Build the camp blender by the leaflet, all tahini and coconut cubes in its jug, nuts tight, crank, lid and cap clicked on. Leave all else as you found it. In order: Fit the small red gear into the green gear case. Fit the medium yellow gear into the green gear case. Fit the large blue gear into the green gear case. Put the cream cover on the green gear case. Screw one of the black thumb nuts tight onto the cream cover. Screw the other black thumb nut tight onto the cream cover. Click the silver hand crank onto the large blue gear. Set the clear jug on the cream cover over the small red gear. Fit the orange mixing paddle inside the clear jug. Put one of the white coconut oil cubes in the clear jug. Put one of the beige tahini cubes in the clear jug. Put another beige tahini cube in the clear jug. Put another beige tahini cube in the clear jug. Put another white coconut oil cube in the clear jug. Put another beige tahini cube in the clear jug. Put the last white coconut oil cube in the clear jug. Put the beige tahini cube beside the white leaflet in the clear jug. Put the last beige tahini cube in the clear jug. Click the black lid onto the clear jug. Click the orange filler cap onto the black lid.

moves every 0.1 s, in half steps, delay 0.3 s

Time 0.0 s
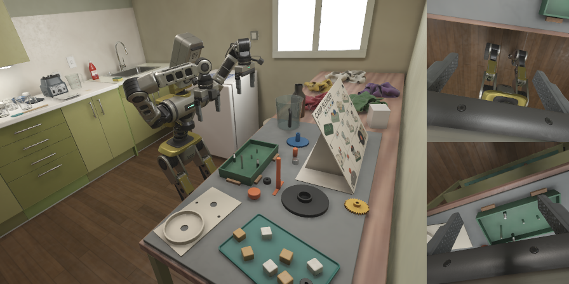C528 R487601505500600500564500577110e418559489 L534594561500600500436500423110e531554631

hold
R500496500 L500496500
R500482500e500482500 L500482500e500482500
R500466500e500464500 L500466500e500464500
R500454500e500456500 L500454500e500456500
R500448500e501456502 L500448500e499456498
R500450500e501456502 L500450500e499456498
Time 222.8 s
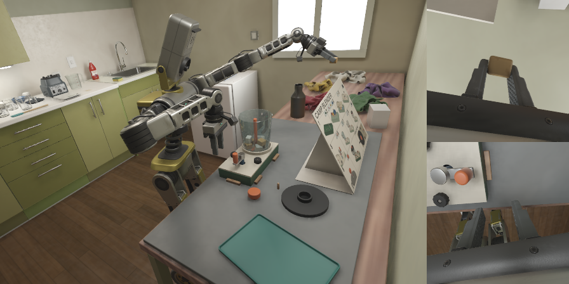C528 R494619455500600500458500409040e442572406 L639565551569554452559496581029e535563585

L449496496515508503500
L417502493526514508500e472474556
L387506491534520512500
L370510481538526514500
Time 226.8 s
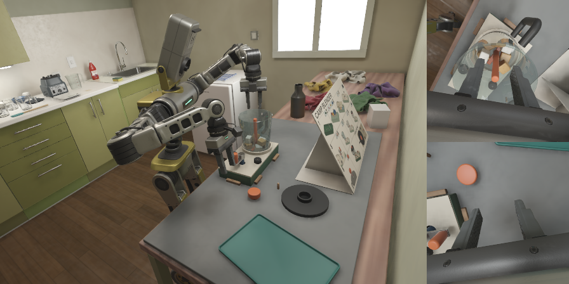C528 R504621422516597482447493416049e431579404 L538598511500600499597500477039e529551582

R537528371482512476500 L494552605500550500500
R539530372482512476500e497506500 L494564600501548502500e486548601
R539534372482512476500e504502499 L494566595503544500500
R538536375482510476500 L494562588502540499500
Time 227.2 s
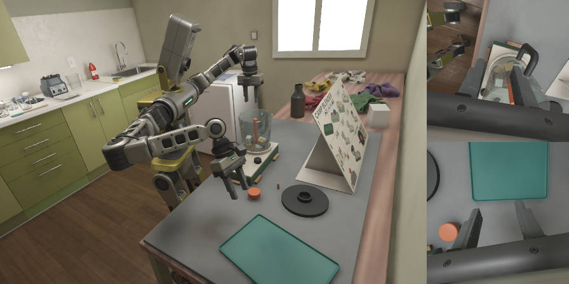C528 R512626394528590467437492423049e425584404 L537600533500600499584499446039e529555601

R535542378483510475500 L495548566500530500500
R536544379483510475500 L497532542501520502500
R535544385485508477500 L499514518501510502500
R533542395486508478500
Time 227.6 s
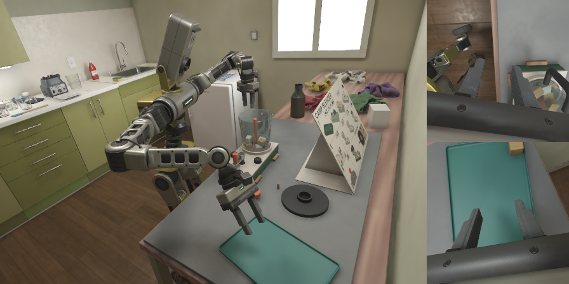C528 R520635363540578452429494430049e428586404 L535615554500600499561499421039e523567625

R525532421488506481500
R517522449493504488500 L500500500
R510510477497502492500 L500500500
hold
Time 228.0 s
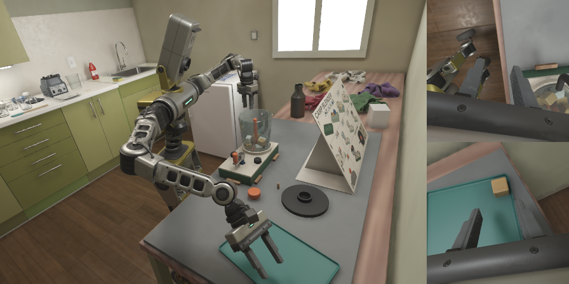C528 R526644341548567443424498435049e437589404 L535617556500600500557500418039e522569627

hold
hold
R500500500
hold
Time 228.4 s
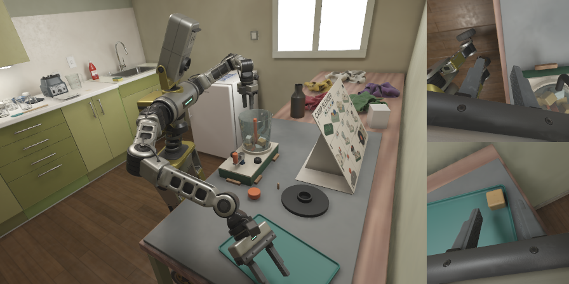C528 R527645338549564441424500436049e439590404 L535617556500600500558500418039e522569627

R505506496500496500497
R513514487500490500500
R521522479500490500497
R527530472500492500500
R528532474500496500497
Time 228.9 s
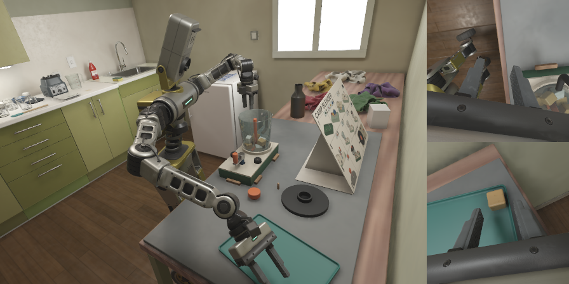C528 R528646338551564442425500434046e440590404 L535617556500600500558500418039e523569627

R523526477500498500500
R513516485500500500497
hold
R500502500500500500497
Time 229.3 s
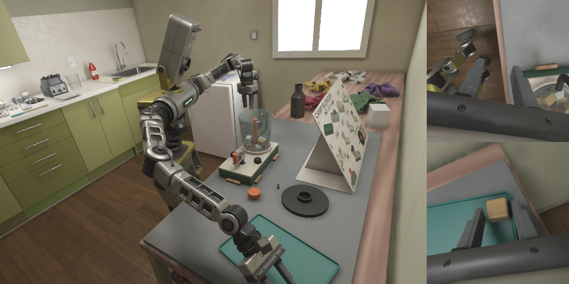C528 R534652332553564445428500430040e450595406 L535617556500600500558500418039e522569627

hold
R500502500500500500497
hold
R500502500500500500497
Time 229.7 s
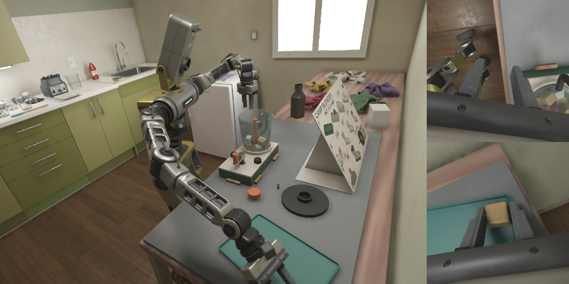C528 R535653331554564445428500430034e454598408 L535617556500600500558500418039e522569627

hold
hold
R500486500500500500497
R500468500
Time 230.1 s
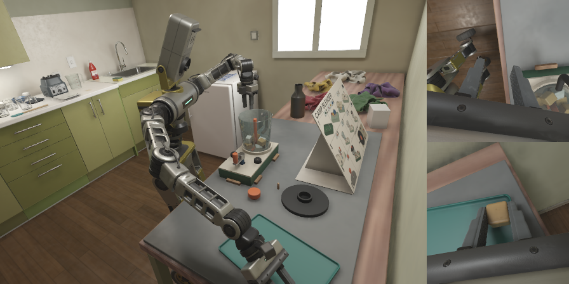C528 R535653331554564445428500430029e454598408 L535617556500600500558500418039e523569627

R499444506500498503500
R499426516499496506500e472450489
R499422541498492511500
R499430568498486517500
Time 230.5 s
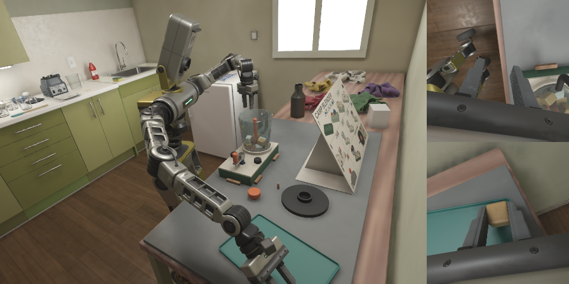C528 R535649331553564445428500430029e453596408 L535617556500600500558500418039e523569627

R499440594498480524500
R498448610496478528500
R499450617496476531500
R499452617497474530500
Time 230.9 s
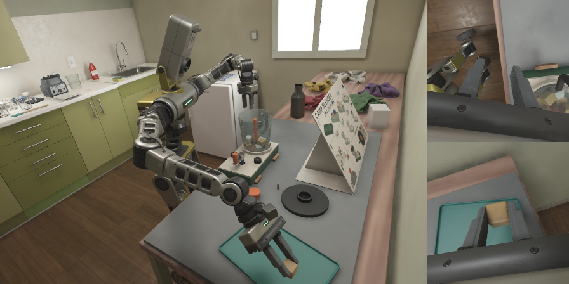C528 R534633342551569448435492425029e445585405 L535617556500600500558500418039e522569627

R500452618497472530500
R498454620500470530500
R498456622500470530500e516466508
R499458624501468527500e520464510
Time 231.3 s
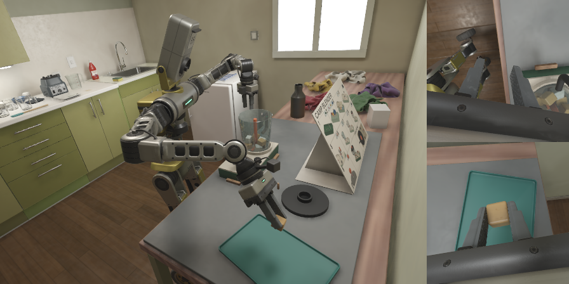C528 R534622367544577455453477415029e439580405 L535617556500600500558500418039e522569627

R500458626501468527500e528462514
R499460624503468528500
R499462624503466528500
R499464627505466526500
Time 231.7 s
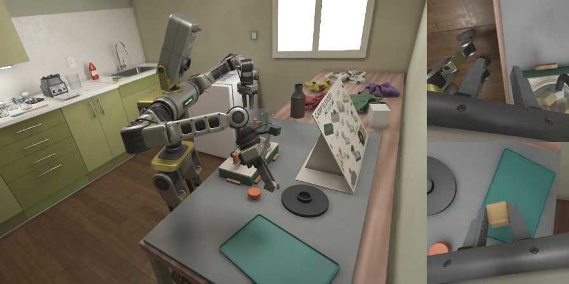C528 R533611396535586464482469407029e442571407 L535617556500600500558500418039e523569627

R497464628504466525500
R499464627505464524500e550458532
R497466625507464522500e551458537
R496468624509464521500e552462541
